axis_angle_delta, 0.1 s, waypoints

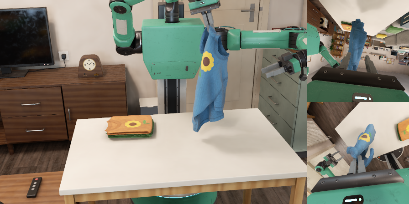R 570 133 1282, 4 28 -96, -32 -91 -27, 4. L 564 370 1090, 5 -94 -34, 100 5 0, 46. Base. Camera 2009 -78 1586, -92 -2 -39, 0 100 -3

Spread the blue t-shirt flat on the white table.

right position: 0.2 -0.2 -0.2; rotation: -0.02 0.28 -0.96 14.2; gripper: 0.6
left position: -0.4 -0.4 -0.4; rotation: -0.74 -0.14 0.66 2.0
base: 0.1 -0.1 0.0
